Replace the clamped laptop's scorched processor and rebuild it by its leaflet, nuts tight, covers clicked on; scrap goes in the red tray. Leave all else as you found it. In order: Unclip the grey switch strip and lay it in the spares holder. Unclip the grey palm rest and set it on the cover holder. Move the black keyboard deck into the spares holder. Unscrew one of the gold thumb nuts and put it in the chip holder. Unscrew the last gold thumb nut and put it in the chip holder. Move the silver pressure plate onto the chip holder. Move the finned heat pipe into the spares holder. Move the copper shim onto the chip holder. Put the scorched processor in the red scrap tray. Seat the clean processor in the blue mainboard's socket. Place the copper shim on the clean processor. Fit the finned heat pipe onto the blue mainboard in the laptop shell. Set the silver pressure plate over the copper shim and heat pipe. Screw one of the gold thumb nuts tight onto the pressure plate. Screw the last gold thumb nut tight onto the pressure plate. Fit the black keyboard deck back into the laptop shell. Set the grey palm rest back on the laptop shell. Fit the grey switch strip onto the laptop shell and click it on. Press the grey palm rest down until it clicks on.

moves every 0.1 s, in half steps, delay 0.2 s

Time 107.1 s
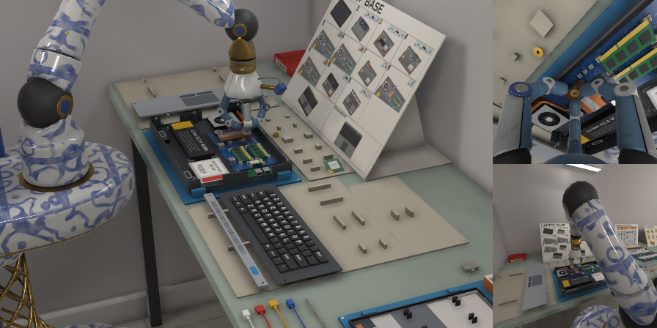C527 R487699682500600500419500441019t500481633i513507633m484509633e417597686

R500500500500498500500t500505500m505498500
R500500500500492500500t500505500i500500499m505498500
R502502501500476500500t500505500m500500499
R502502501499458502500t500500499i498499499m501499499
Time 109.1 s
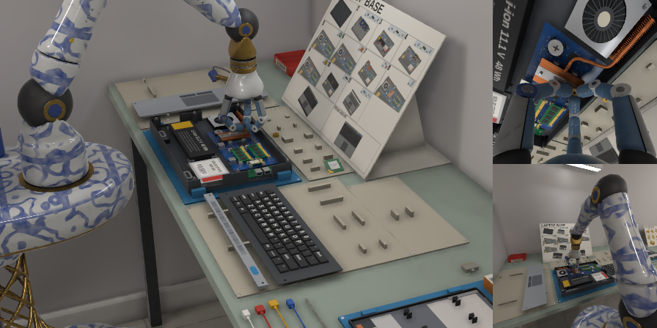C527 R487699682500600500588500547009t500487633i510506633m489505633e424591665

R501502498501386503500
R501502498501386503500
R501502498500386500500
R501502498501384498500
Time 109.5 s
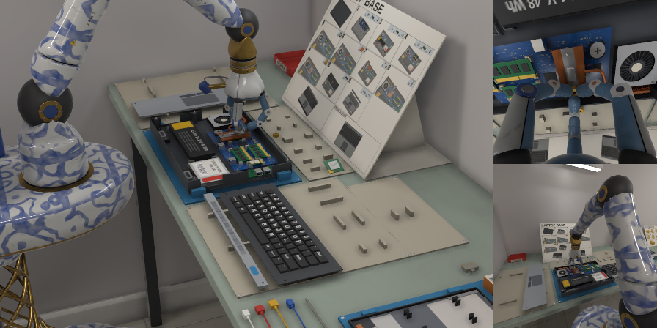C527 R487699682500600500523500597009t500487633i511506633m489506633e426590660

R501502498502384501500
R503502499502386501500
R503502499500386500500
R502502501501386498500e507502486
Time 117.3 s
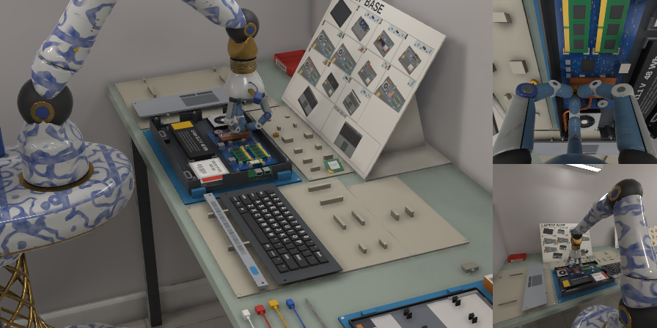C527 R487699681500600500400500509009t500488632i510507633m489506632e429591650

Rt500508494i489493491m511494492
Rt500507495i491494493m509495494
Rt500505497i493495495m506496496
Rt500502499i497498499m502499499
R500498500500504500500t500499500i501500500m499500500
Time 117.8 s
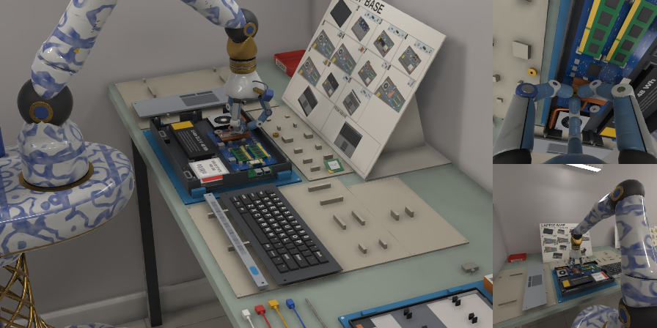C527 R487699681500600500401500489009t500488632i510507633m489506633e430591648

R500498500499518502500t500498500i501501500m499501500
R500500500499536502500t500497500i502501500m498501500
R500500500500568500500t500496500i504502500m496502500
R498500499500598500500t500496500i504502500m497502500
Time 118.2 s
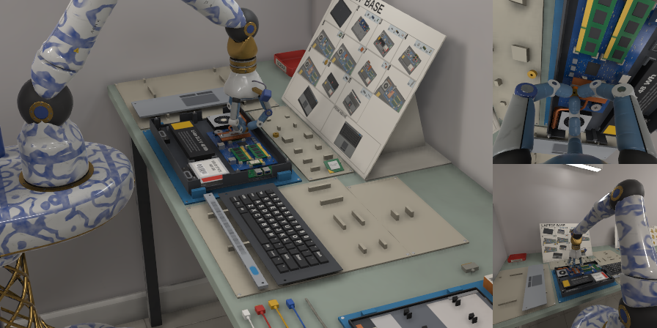C527 R487699681500600500400500499011t500486632i511507633m488506633e430591648

R500500500500612500500
R500500500497616501500m499501500e489498530
R500500500497616501500i501500500
R500500500500614500500
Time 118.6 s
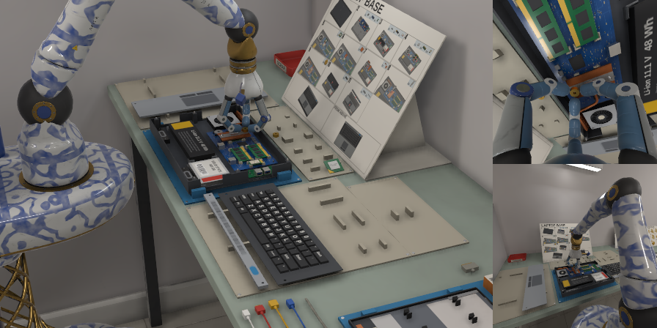C527 R487699681500600500424500565019t500482632i515509633m485508633e428590652

R500500500500614500500
R500500500497616501500
R500500500497616501500
R500500500500616500500
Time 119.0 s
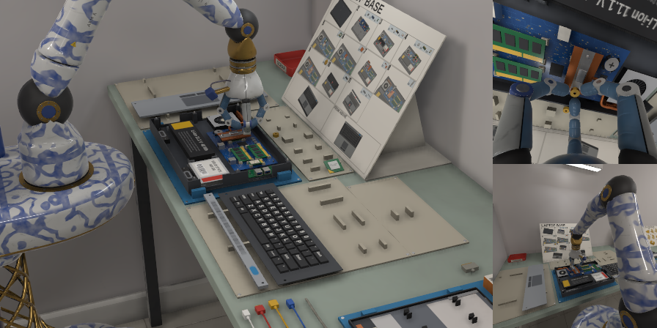C527 R487699682500600500500500600020t500482632i516509633m485508633e426590657

R500500500500614500500
R500500500498614499500
R500500500498616499500
R500500500500616500500
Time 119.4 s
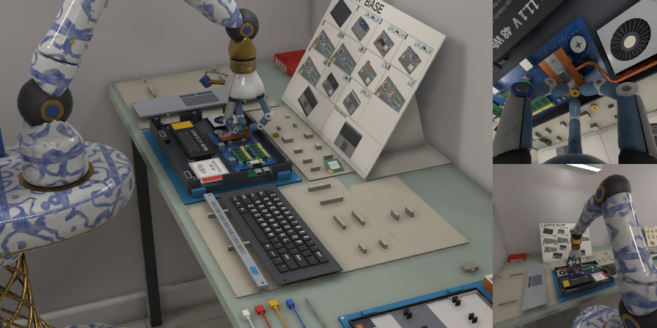C527 R487699682500600500576500565020t500482632i516509633m485509633e425590662

R500500500500614500500
R500500500498614499500
R500500500498614499500
R500500500498616499500
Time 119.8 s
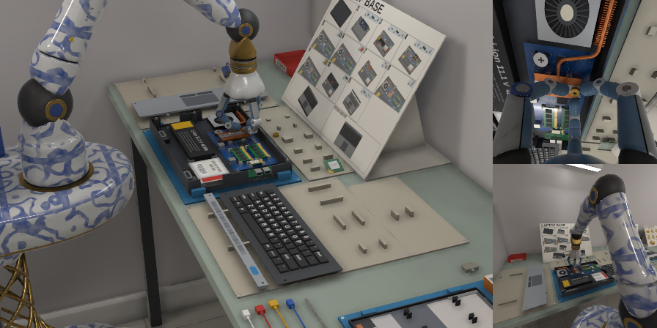C527 R487699682500600500599500484020t500482632i516509633m485509633e423591667

R500500500498616499500
R500500500499614497500
R500500500499614497500e488508532
R500498500498616499500
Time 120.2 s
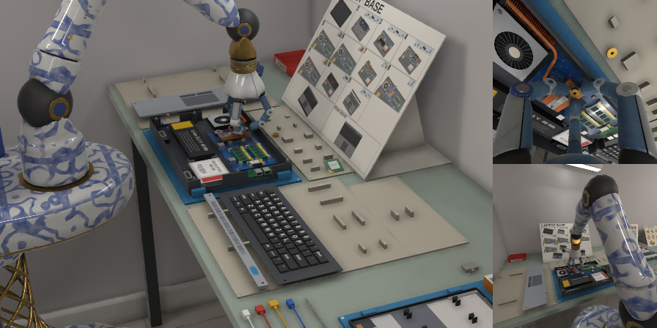C527 R487699682500600500552500414020t500482632i516509633m485509633e422592672

R500498500498616499500
R501500498499614497500
R498500499499614497500
R500500500500608500500
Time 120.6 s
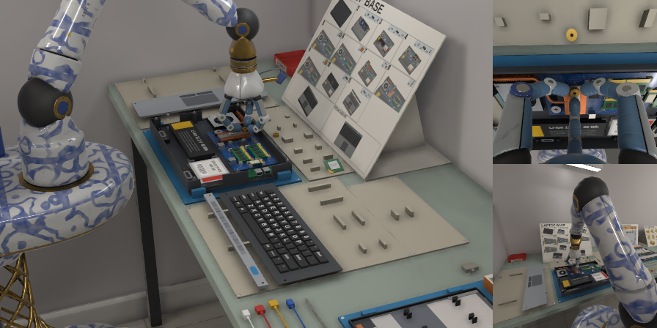C527 R487699682500600500479500402020t500482632i516509633m485509633e419594679

R500500500500568500500
hold
hold
R500500500500500500500
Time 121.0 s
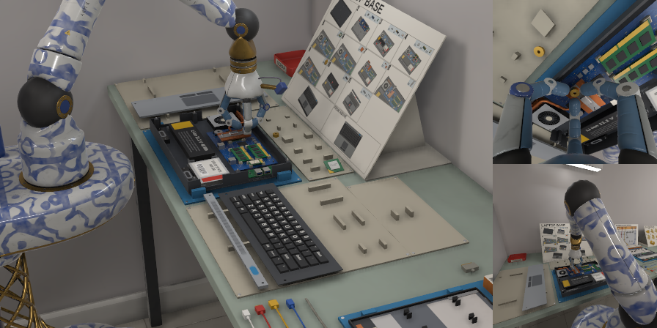C527 R487699682500600500419500441020t500482632i516509633m485509633e418597684

hold
Rt500503500i497498500m503499500
Rt500505500i495497500m504498500
R500500500500498500500t500505500m504498500
R500500500500496500500t500504500i495497500m504497500
R501500498500492500500t500504500i495497500m504497500
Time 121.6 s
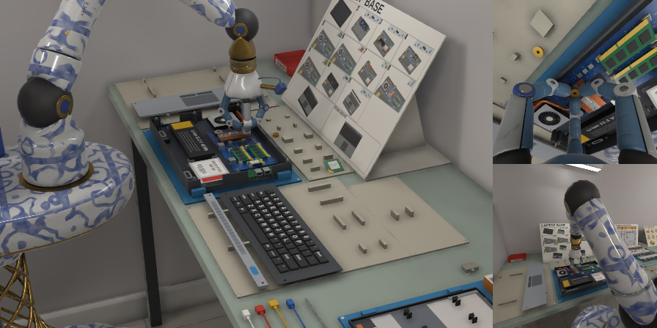C527 R487699682500600500419500441013t500486632i512507633m487507633e418597685

R500500500500476500500t500501499i497498498m502499498
R500500500500456500500t500503497i495497495m505498495
R500502500500426500500
R500500500499400502500t500502498m505498497
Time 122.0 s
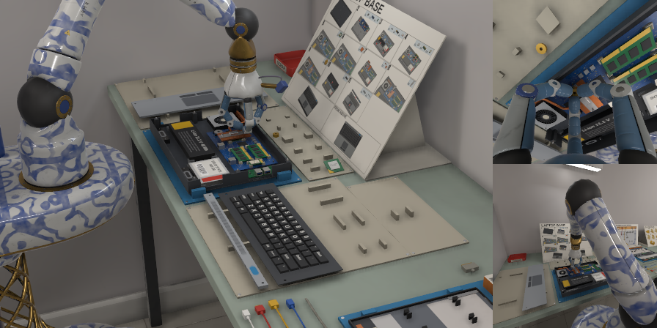C527 R487699682500600500424500435009t500487633i510506634m488506634e418596684

R500500500501388503500t500503498i495496496m506498497
R500500500502386501500
R500500500502386501500t500504498i494495495m507497496
R500500500502386501500i493495494m508497495
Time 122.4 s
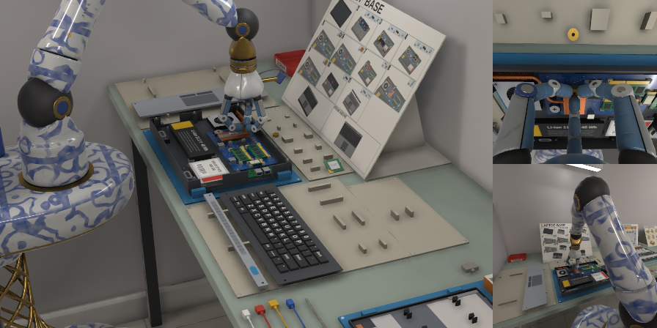C527 R487699682500600500493500400009t500487632i510507633m489506632e420594678

R500500500502386501500t500505497i492494494
R500500500502386501500i492494493m509496494e507496481
R500500500499386502500t500506496i491494493m510496494
R500500500500386500500t500507496i490493492m510496493
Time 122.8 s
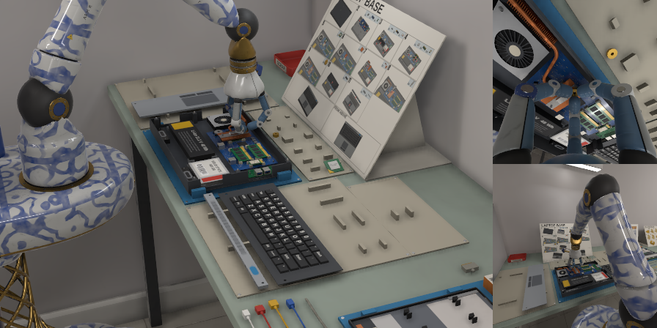C527 R487699682500600500570500429009t500487632i510506633m489506632e422592671

R500500500502386501500t500507495m511495492
R500500500502386501500t500508495i489492491m512495492
R500500500501386503500i488492490
R498500499502386501500t500509494m513494491
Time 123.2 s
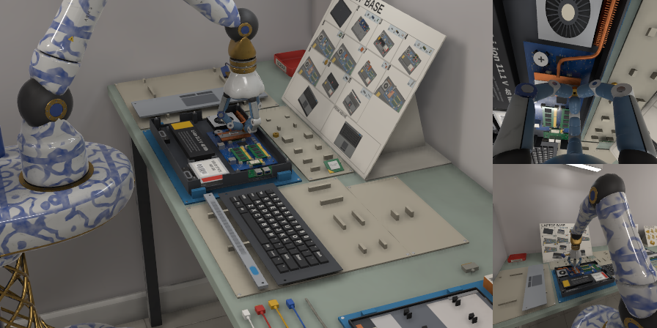C527 R487699682500600500600500507009t500487632i510506633m489506632e423591667

R498500499500386500500i487491489
R498500499500386500500
R500500500502386501500
R498500499502386501500
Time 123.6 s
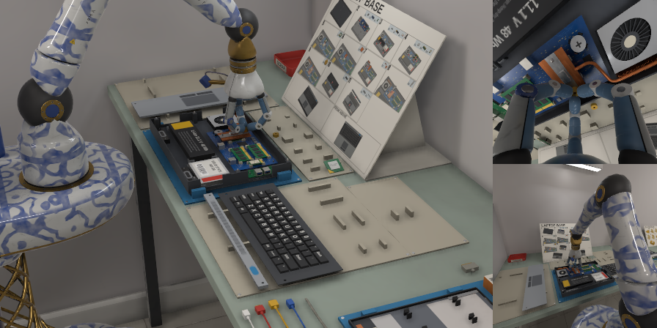C527 R487699682500600500560500580009t500488632i511506633m489506632e425590662

R498500499500386500500
R498500499500386500500
R498500499500388500500
R500500500500386500500e505502485
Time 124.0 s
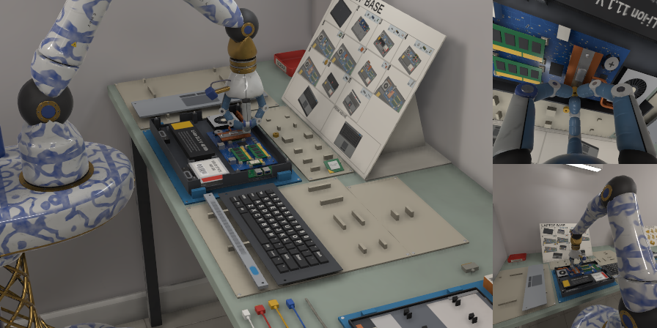C527 R487699682500600500480500598009t500488632i511506633m489506632e426590657

R498500499502386501500
R498500499502386501500
R498500499500386500500
R500498500501394498500
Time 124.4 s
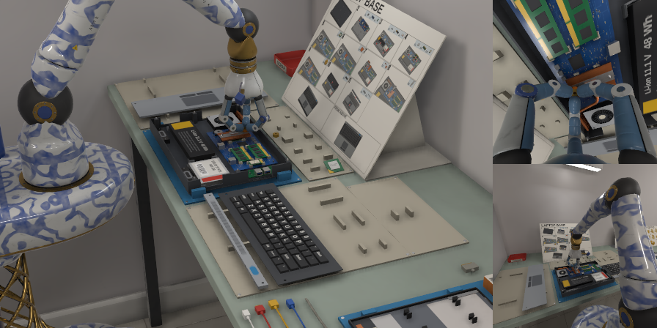C527 R487699682500600500419500558009t500487632i511506633m489506632e428591653

R500498500501434498500
R500500500500476500500
hold
hold
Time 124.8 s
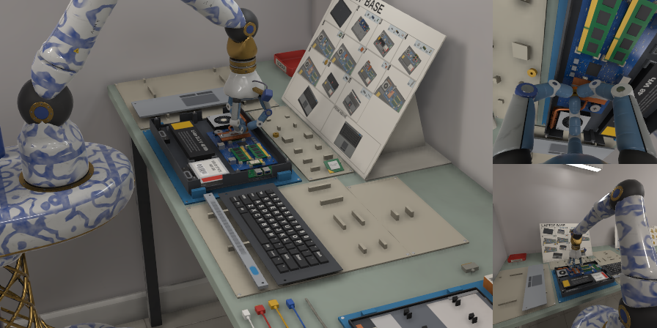C527 R487699681500600500400500491009t500487632i511506633m489506632e429591649

R500498500t500507495i490493491m510495493
R500498500500504500500t500502499i496497498m504498498
R500498500500516500500t500499500i501500500m499500500
R500498500500534500500t500498500i501501500m499501500
R500500500500568500500t500498500i502502500m498501500
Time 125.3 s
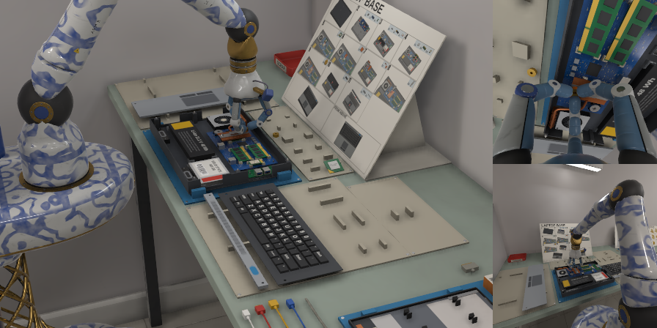C527 R487699682500600500400500491009t500487632i511506633m489506632e430591649

R500500500500600500500t500497500i504503500m497502500
R500500500500614500500t500497500i504502500m496502500
R500500500499614502500t500497500
R500500500499614502500
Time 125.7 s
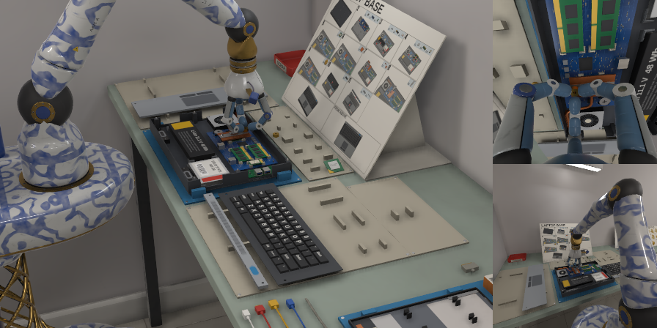C527 R487699682500600500407500538014t500485632i513508633m488507632e428591651

R500500500498616499500
R498500499498616499500
R498500499499616502500
R500500500499616502500
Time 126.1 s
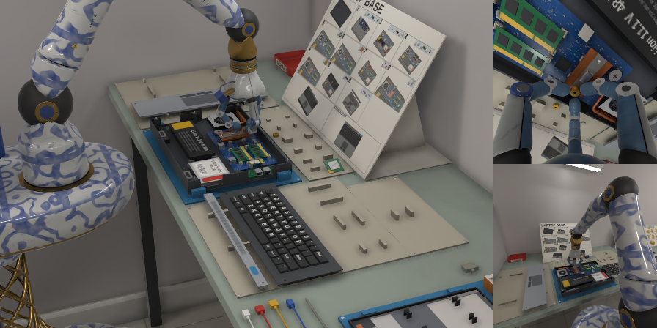C527 R487699682500600500469500595020t500482632i515509633m485509632e427590656

R502500501498614499500
R500500500498614499500
R500500500500616500500
R501500498500616500500e490502529
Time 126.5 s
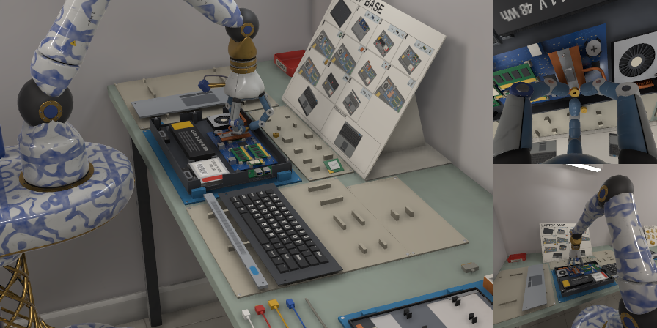C527 R487699682500600500552500586020t500482632i515509633m485509632e425590660

R500500500498614499500
R500500500498614499500
R500500500498614499500
R500500500500616500500
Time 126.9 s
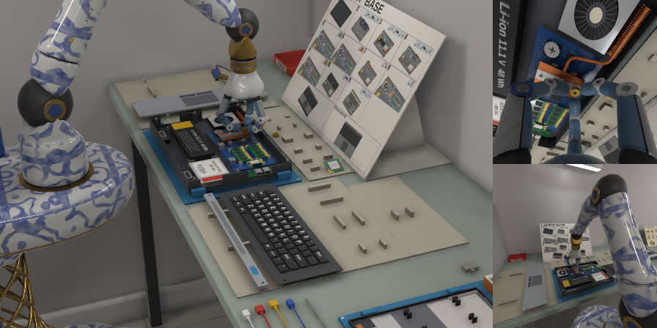C527 R487699682500600500599500516020t500482632i516509633m485509632e423591666

R500500500501616498500
R500498500499614497500
R500498500498614499500
R500500500498616499500
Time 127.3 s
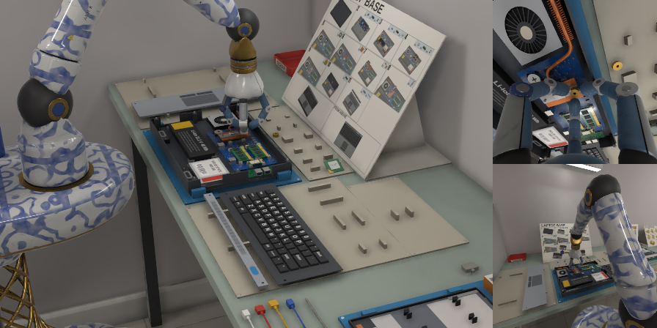C527 R487699682500600500576500435020t500482632i516509633m485509632e422592671

R500500500498616499500
R498500499498614499500
R500500500498614499500
R501500498499616497500
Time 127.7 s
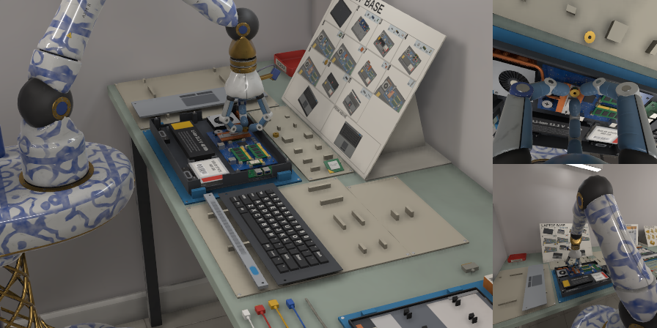C527 R487699682500600500500500400020t500482632i516509633m485509632e420593677

R501500498499608497500
R498500499500566500500
R500500500500524500500
hold
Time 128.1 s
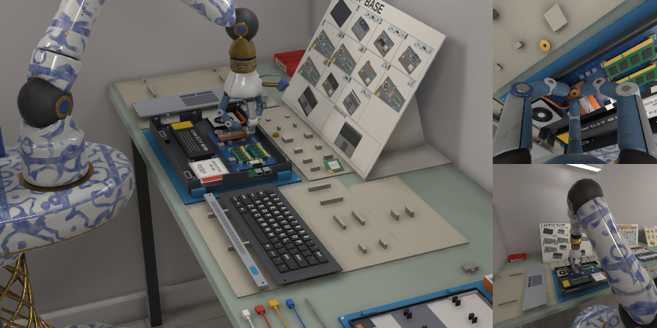C527 R487699682500600500426500433020t500482632i516509633m485509632e418596683

R500500500
Rt500503500i497498499m502499500
Rt500505500i495497499m504498500
R500500500500498500500t500505500m504498500
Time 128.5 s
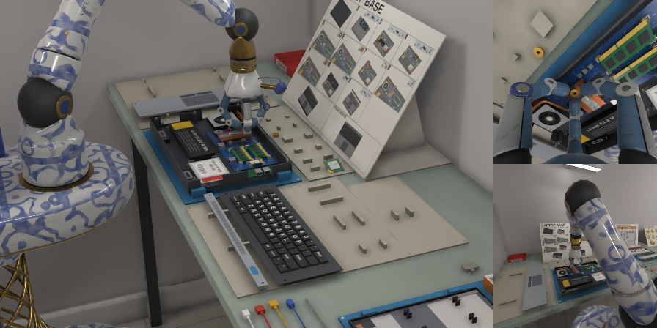C527 R487699682500600500419500442020t500482632i515509633m485509632e418597684

R500500500500496500500t500504500i496498500m504498500
R500498500500490500500t500502500i496498500m504498500
R500498500500476500500t500499500i499500500m501500500
R500500500500458500500t500503497i496497496m505497496
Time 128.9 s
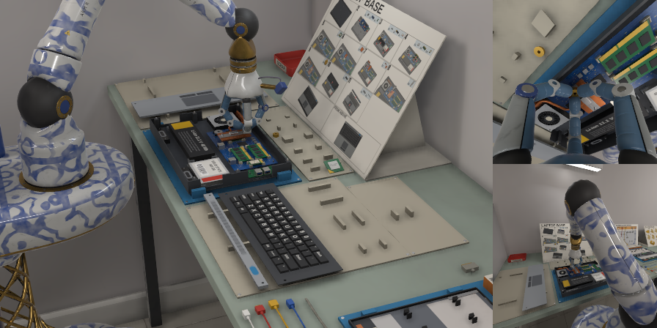C527 R487699682500600500420500440010t500487633i511506633m488507633e418596684

R500502500501428503500
R500502500501400503500t500504499i495497497
R500500500502388501500t500504499i494497497m506497497
R500500500502386501500t500504498i494496496m507497496
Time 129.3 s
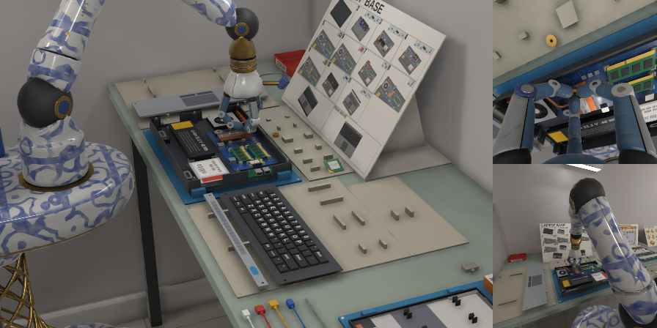C527 R487699682500600500452500412009t500487632i510506632m489506632e419595681

R500502500500386500500t500505497i493495495m508496495
R500502500500386500500m508496494
R500502500502386501500t500506497i492494494m509496494e508494479
R500502500501386503500t500506496i491494493m510495493
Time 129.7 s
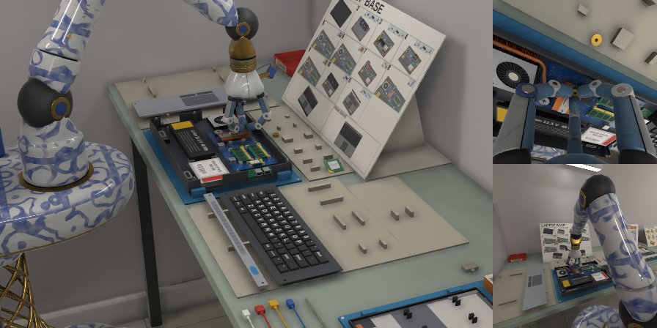C527 R487699682500600500534499406009t500488632i510507633m489506633e420593674

R500502500501386503500
R501502498502386501500t500507495i490493492m511494492
R500502500502386501500
R500502500500386500500t500509494i488493491m512494491
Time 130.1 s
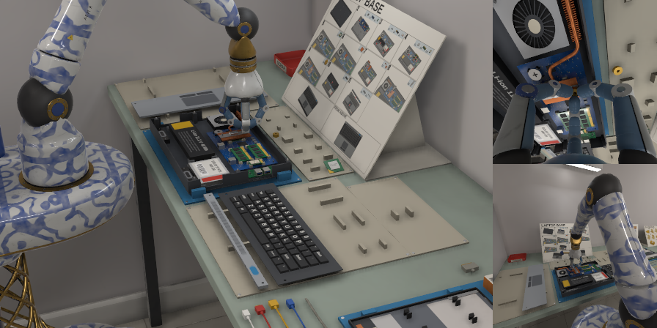C527 R487699682500600500593500464009t500488632i510507633m489506633e422591669

R500502500500386500500i488492490m513493490
R500502500502386501500
R500502500501386503500t500510493i487492489m514493489
R500500500499386502500
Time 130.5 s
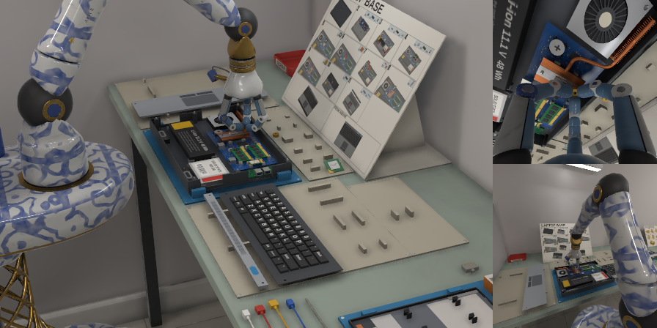C527 R487699682501600500588499547009t500488632i510507633m489506633e424590664

R500500500500386500500
R500500500502386501500
R500500500502386501500
R500500500502386501500e505502485
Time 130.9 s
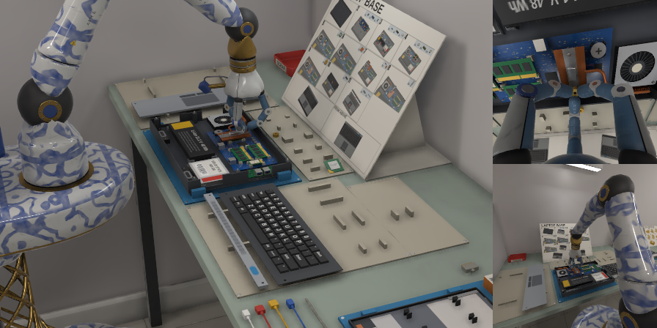C527 R487699682500600500532500595009t500488632i510507633m489506633e426590659

R500500500500386500500
R499500502500386500500
R500500500502386501500
R498500499503386499500
